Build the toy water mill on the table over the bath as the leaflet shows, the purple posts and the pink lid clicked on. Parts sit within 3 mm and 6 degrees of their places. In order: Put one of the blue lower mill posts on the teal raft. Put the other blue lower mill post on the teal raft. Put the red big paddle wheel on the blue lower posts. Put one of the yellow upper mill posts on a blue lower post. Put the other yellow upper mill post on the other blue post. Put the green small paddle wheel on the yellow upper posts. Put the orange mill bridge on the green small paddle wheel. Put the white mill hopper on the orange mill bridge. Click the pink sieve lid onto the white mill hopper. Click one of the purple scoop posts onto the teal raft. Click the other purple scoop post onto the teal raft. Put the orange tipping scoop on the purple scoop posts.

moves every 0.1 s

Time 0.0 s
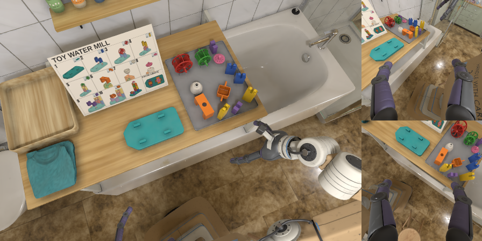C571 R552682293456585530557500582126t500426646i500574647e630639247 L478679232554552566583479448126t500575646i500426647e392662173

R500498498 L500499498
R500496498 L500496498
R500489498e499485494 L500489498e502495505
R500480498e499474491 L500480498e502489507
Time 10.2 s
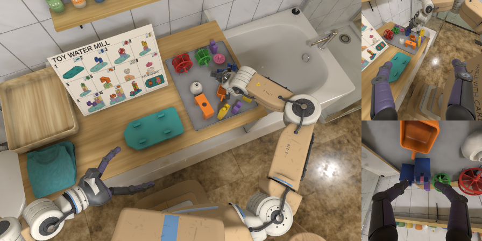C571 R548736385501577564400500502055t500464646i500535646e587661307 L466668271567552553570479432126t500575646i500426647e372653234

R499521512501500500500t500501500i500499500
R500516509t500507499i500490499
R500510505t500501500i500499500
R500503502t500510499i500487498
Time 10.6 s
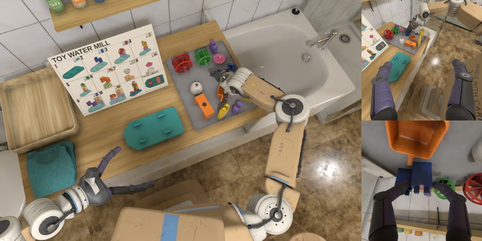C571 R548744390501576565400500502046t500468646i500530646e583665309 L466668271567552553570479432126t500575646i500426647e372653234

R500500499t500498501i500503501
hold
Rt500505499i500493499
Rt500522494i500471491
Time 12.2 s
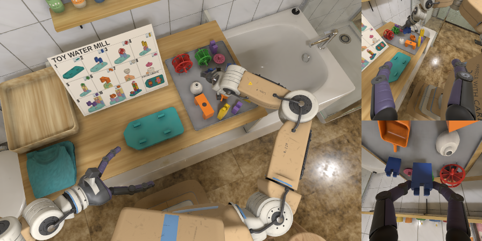C571 R533725378495576565400500493037t500473645i500526646e582655308 L466668271567552553570479432126t500575646i500426647e372653234

R457490467499493500500
R456492466499493500500e474490505
R457494466500493500500e470490505
R458495466500493500500
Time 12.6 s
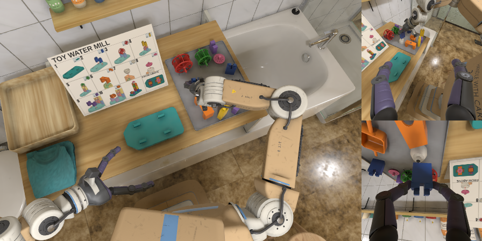C571 R515722365489576564401500483037t500473645i500526646e572651310 L466668271567552553570479432126t500575646i500426647e372653234

R458496466499493500500
R458497467499493500500
R457498467499492500500e462491499
R458500467500492500500e461488496
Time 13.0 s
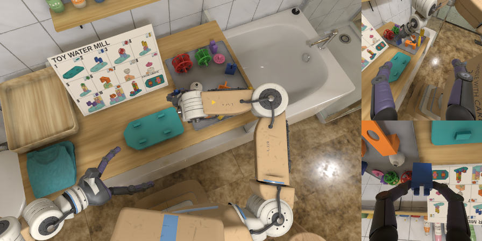C571 R497722352482577562404500473037t500473645i500526646e558648311 L466668271567552553570479432126t500575646i500426647e372653234

R460502468500493500500e461493495
R464507471500494500500e465502496
R470513475499495500500e470509497
R481519484499496500500e480513499
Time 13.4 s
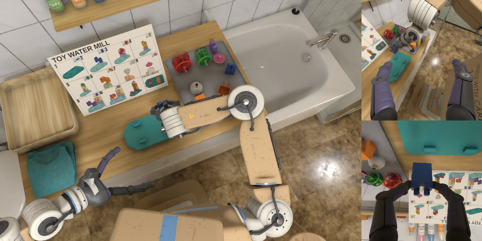C571 R481725340477577560407500464037t500473645i500526646e543647309 L466668271567552553570479432126t500575646i500426647e372653234

R491523491e488516501
R497521496
R500515498
R501507499
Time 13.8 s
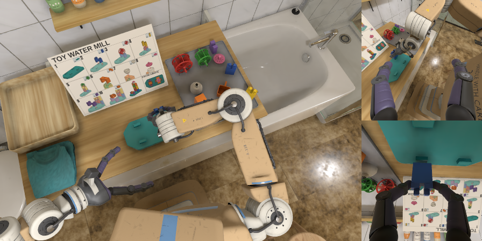C571 R478734338476577559407500462037t500473645i500526646e539653309 L466668271567552553570479432126t500575646i500426647e372653234

R502501499
hold
hold
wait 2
R501499500
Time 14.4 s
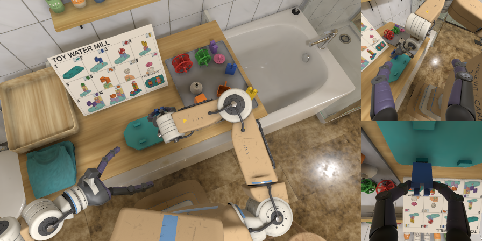C571 R478734338476577559407500462037t500473645i500526646e539654310 L466668271567552553570479432126t500575646i500426647e372653234

R502499500
hold
hold
hold
R501499499501500501500
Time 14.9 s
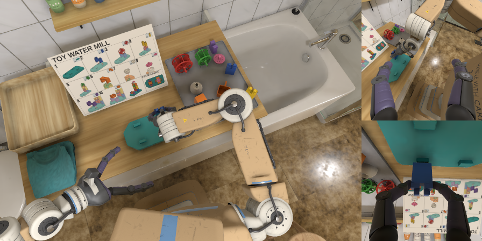C571 R478735338476577559407500462037t500473645i500526646e539654310 L466668271567552553570479432126t500575646i500426647e372653234

R501501499502499501500
R501503499501499501500
R501504499
R501504499
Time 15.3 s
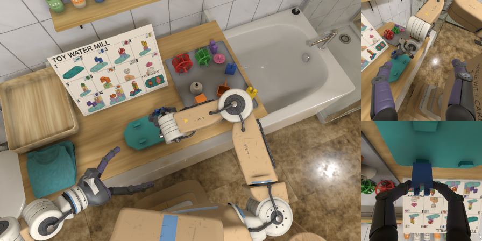C571 R478736338475576560408499462037t500473645i500526646e540655310 L466668271567552553570479432126t500575646i500426647e372653234

R501504499
R501504499
R501505499
R501505499
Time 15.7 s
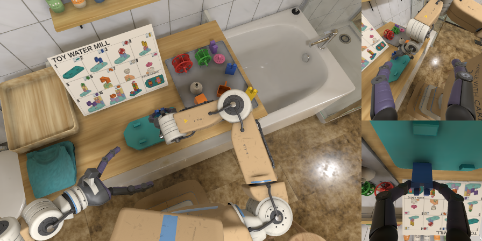C571 R478739338475576560408499462037t500473645i500526646e540657310 L466668271567552553570479432126t500575646i500426647e372653234

R501504499
R501502499
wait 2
Rt500520494i500470489
Rt500502500i500497500
Rt500498500i500502500
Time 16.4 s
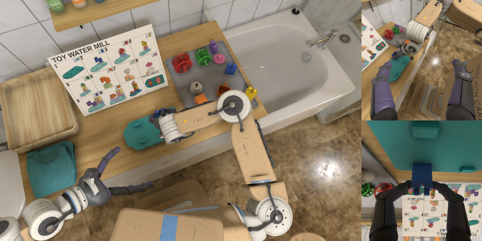C571 R478740338475576560408499462038t500472645i500527646e540658310 L466668271567552553570479432126t500575646i500426647e372653234

Rt500497500i500503500
Rt500496500i500503500
Rt500497500
Rt500499500i500502500
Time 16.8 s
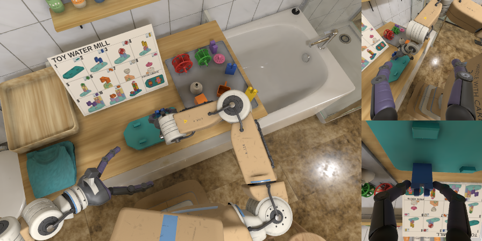C571 R478740338475576560408499462047t500468645i500531646e540658310 L466668271567552553570479432126t500575646i500426647e372653234

Rt500499500i500502500
R502495497t500499500i500502500
R503487493i500502500
R506481491
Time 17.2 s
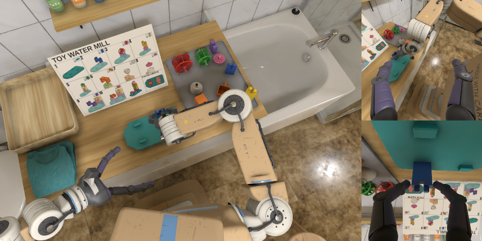C571 R479737337474576560408499462049t500467645i500533646e540656310 L466668271567552553570479432126t500575646i500426647e372653234

R510479492501501500500t500499500
R517481498500503500500t500497500i500503500e510483499
R527485509500505500500e518482500
R535488519500507500500e526484501
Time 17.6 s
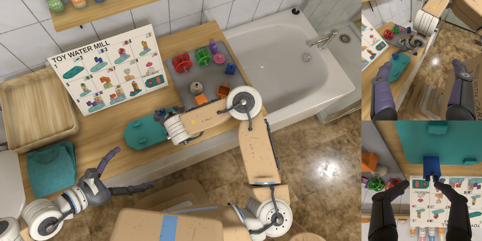C571 R488730338477575562406499466054t500464645i500535646e544650310 L466668271567552553570479432126t500575646i500426647e372653234

R542489526500509500500e534489502
R545490529499509500500e538493501
R547490531499509499500e541499501
R546491531500509499500e540505500
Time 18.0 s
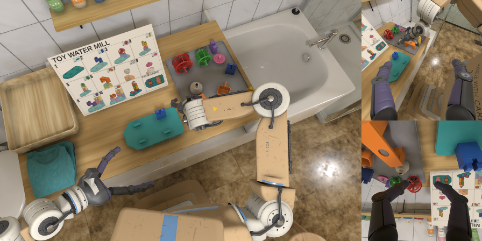C571 R506726351486576563402499479055t500464645i500536646e561646310 L466668271567552553570479432126t500575646i500426647e372653234

R545492531500510500500t500499501e537506498
R545493531500510500500e533504496
R545492531500509500500e529503495
R546493532500509499500e527504494
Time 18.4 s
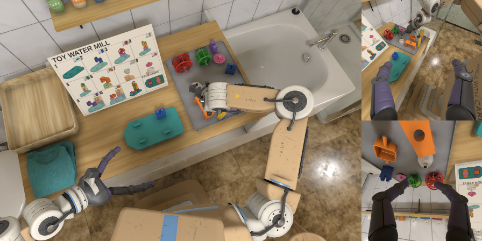C571 R526724364494577564400499492056t500463646i500536646e576648308 L466668271567552553570479432126t500575646i500426647e372653234

R545494532500510499500e522504494
R545495531501510500500e518504495
R544496531501509500500
R543498531500509500500
